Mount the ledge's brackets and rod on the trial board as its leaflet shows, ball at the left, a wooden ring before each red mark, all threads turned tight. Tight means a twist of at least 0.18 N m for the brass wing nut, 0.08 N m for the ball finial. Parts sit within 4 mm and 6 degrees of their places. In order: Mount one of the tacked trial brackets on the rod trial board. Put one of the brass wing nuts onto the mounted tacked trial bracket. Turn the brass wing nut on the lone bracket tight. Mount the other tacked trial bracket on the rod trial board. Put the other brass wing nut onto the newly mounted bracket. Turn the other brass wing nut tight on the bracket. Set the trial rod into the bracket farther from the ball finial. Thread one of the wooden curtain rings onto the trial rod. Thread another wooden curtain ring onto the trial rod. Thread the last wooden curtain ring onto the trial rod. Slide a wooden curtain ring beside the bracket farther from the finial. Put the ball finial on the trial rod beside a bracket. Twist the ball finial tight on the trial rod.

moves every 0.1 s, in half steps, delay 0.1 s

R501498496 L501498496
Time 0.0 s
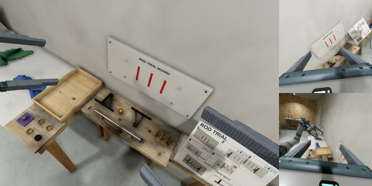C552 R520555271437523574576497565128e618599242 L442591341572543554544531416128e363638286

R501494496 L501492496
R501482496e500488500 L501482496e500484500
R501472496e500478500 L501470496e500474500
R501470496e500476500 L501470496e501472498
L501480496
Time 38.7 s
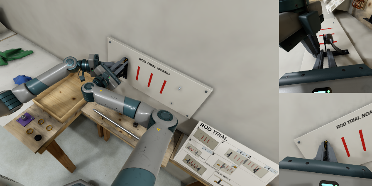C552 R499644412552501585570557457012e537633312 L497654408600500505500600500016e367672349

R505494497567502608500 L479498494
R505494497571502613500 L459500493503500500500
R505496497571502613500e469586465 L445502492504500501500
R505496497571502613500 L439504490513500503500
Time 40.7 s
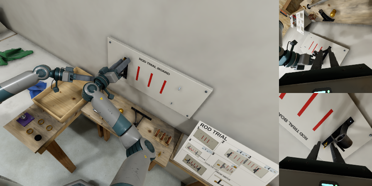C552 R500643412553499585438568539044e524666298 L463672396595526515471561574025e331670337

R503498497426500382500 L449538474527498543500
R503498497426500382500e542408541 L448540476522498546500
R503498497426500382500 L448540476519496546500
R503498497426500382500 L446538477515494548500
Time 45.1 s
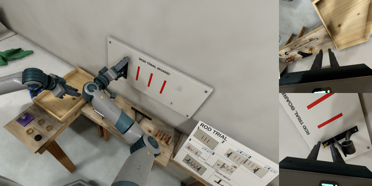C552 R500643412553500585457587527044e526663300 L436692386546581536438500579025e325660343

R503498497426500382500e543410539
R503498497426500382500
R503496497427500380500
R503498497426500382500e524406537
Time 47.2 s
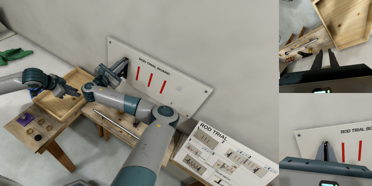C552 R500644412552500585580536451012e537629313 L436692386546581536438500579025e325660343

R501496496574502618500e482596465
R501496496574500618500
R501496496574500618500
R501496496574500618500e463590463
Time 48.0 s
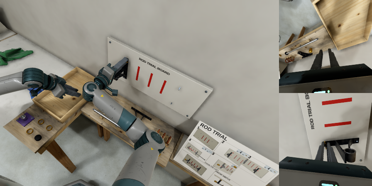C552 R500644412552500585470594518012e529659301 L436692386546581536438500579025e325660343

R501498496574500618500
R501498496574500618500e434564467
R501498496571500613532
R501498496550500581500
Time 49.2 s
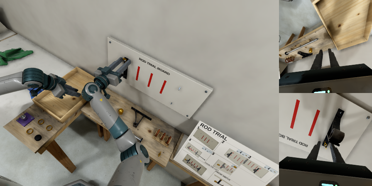C552 R500644412552500585420535549044e518672295 L436692386546581536438500579025e326660343

R503498497426500382500
R503498497427500380500e553418540
R503498497427500380500
R503498497426500382500e543412539
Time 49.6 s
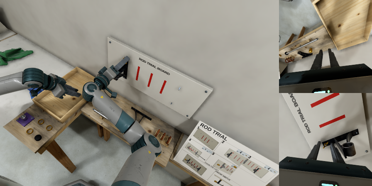C552 R500643412552500585465591522044e528660301 L436692386546581536438500579025e325660343

R503498497426502382500
R503498497426502382500
R503498497426500382500e523404539
R503498497426500382500
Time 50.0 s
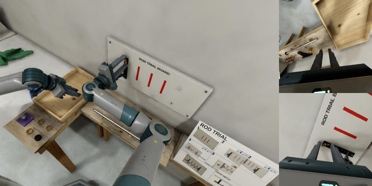C552 R500644412553500585530594482044e534646307 L436692386546581536438500579025e325660343

R503496497426500382500
R503498497426500382500e504398537
R503496497431500388500
R503496497450500419500
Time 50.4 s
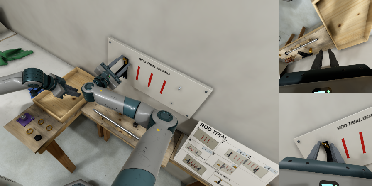C552 R500644412552500585578541452044e537630313 L436692386546581536438500579025e325660343

hold
hold
R503500497495500496463
R503498497
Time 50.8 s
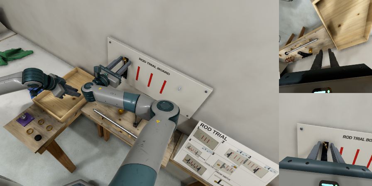C552 R500643412552500585585501448044e537621316 L435692386546581536438500579025e325660343

hold
hold
hold
hold
R501498496524500537500
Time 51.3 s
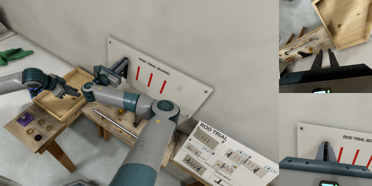C552 R500644412552500585585500448012e537621316 L435692386546581536438500579025e325660343

R501498496547500576500e501564480
R501498496564500605500
R501498496571500616500
R501498496573502617500e486598466
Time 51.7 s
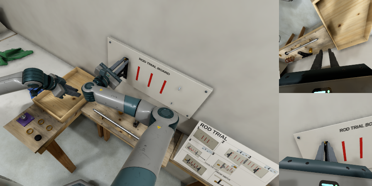C552 R500644412552500585576545453012e537629313 L436692386546581536438500579025e325660343

R501498496574502618500
R501498496573500620500
R501498496573500620500e469592465
R501498496573500620500
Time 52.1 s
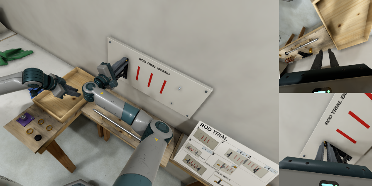C552 R500644412552500585527595483012e535645307 L436692386546581536438500579025e325660343

R501498496573500620500e458582466
R501496496573500620500
R501496496573500620500
R501496496573500620500e442574467
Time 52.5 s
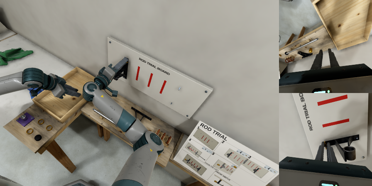C552 R500644412552500585462590523012e529659301 L436692386546581536438500579025e325660343

R501496496573500620500
R501496496573500620500e434562470
R501496496569500612532
R501496496550502581500
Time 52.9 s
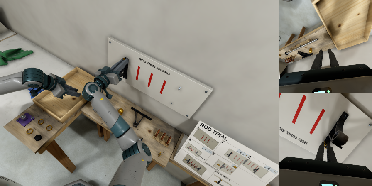C552 R500644412552500585419532550012e519671295 L435692386546581536438500579025e325660343

R501500496528500545500
hold
R503500497500500500500
R503498497478500464500e524478514
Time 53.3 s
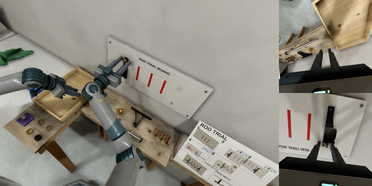C552 R500644412552500585415500552044e512676292 L435692386546581536438500579025e325660343

R501498496455500428500
R500496497438500399500e563442533
R503498497430500385500
R503498497429500381500e564426538
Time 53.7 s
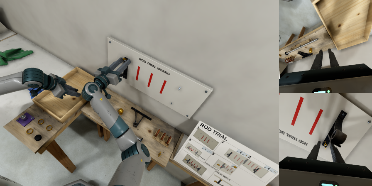C552 R500643412553500585424544547044e518672295 L436692386546581536438500579025e326660343

R503498497426500382500
R503498497426500382500e553418540
R503498497426500382500
R503498497426500382500e543412539
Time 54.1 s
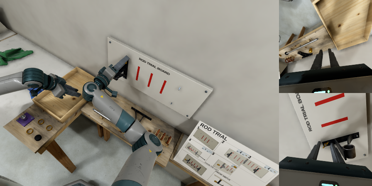C552 R500644412552500585473595517044e528660301 L436692386546581536438500579025e325660343

R503498497426500382500
R503498497426500382500e530406539
R503498497427500383500
R503496497427500383500
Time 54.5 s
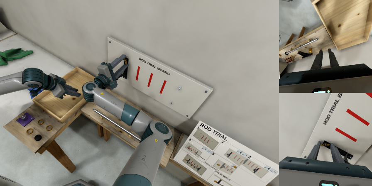C552 R500644412552500585538590477044e535646307 L436692386546581536438500579025e325660343

R503498497426500382500e510400539
R503498497427500380500
R503498497429500387500
R504498495450502419500
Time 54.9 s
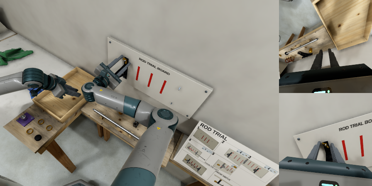C552 R500644412552500585581532451044e537630313 L436692386546581536438500579025e325660343

R504496495472502455500
hold
R503498497495500496463
hold
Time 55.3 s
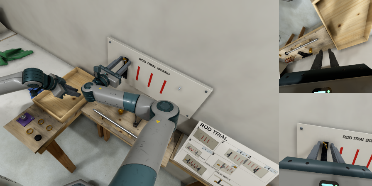C552 R500643412553499585585500447043e537622316 L435692386546581536438500579025e325660343

hold
hold
R503498497505500507500
R503498497524500537500e502528491
R501498496545500575500
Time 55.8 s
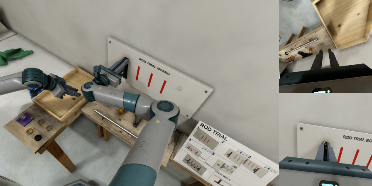C552 R500643412553500585585501447012e537622316 L435692386546581536438500579025e325660343

R501498496562500601500
R501498496570500615500
R503498497573500617500e486598466
R503498497573500620500
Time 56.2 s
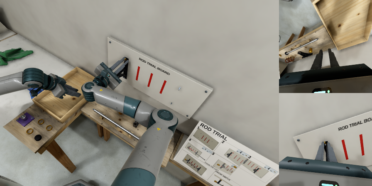C552 R500644412553500585572553455012e537633312 L436692386546581536438500579025e325660343

R501498496573500620500e476590466
R501498496573500620500
R501498496573500620500
R501498496573500620500e456586465
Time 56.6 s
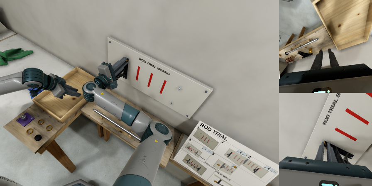C552 R500644412552500585520597488012e534648306 L435692386546581536438500579025e325660343

R501496496573500620500
R501496496573502620500e447576467
R500496497573502620500
R501496496573502620500e435568469
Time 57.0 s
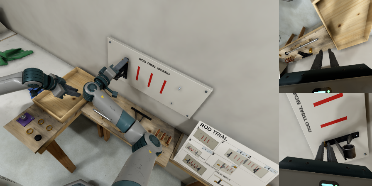C552 R500644412552500585455585527012e527662300 L436692386546581536438500579025e325660343

R501496496574500618500
R503496497571500613532e433556469
R503496497552500583500
R501498496529500547500
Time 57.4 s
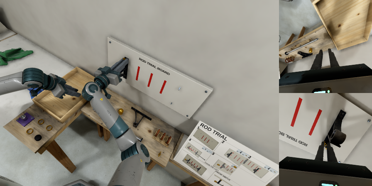C552 R500643412552500585417524551026e516673294 L435692386546581536438500579025e325660343

hold
R501498496501500498500
R501498496478500464500
R500498497455500428500e545460523
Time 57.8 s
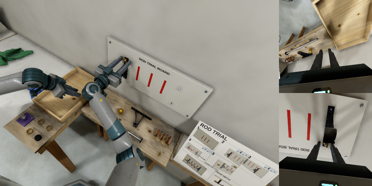C552 R500643412552500585415500552044e513676292 L436692386546581536438500579025e325660343

R500498497438500399500
R503498497430500385500e568432537
R504500498427500383500
R504498498426500382500e560422540
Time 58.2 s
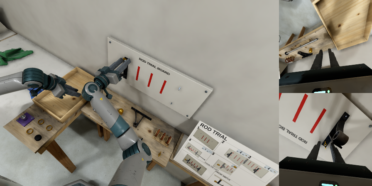C552 R500644412552500585428553545044e521669296 L436692386546581536438500579025e325660343

R503498497426500382500
R501496496427500380500e548416539
R504498495427500380500
R504498495426500382500e537408540
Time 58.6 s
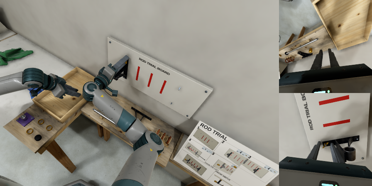C552 R500644412552500585481597512044e530657302 L436692386546581536438500579025e325660343

R504498495426502382500
R503498497427502383500
R501498498427500383500e514404540
R501498498426500382500
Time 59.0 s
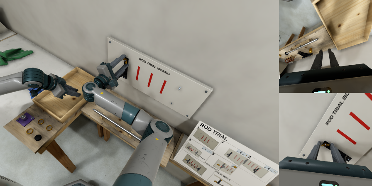C552 R500644412553500585545585473044e535643308 L436692386546581536438500579025e325660343

R503496497426500382500
R504498495429500387500e498404534
R504496495450500419500
hold
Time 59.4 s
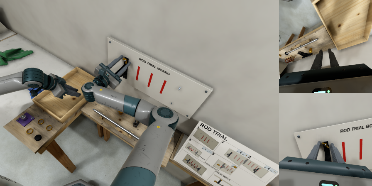C552 R500644412552499585583523449044e537627314 L436692386546581536438500579025e325660343

R503498497488500483500
R501500496495500496463
hold
hold
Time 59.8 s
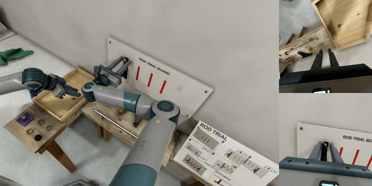C552 R500644412552500585585500448024e537621316 L436692386546581536438500579025e325660343

R503498497
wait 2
R503498497524500537500
R503498497545500575500
R503498497564500605500e498590470
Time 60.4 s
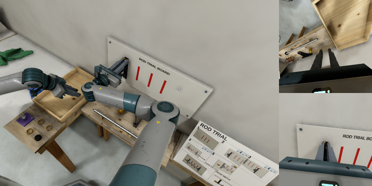C552 R500644412552500585585511448012e537622315 L435692386546581536438500579025e325660343

R503498497571500616500
R503498497574500618500
R503498497573500620500e481594467
R503498497573500620500
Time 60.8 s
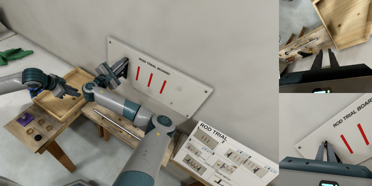C552 R500644412552500585556575466012e537638310 L436692386546581536438500579025e325660343

R503498497573500620500
R503498497573500620500e462588464
R503496497573500620500
R503496497573500620500e451578466
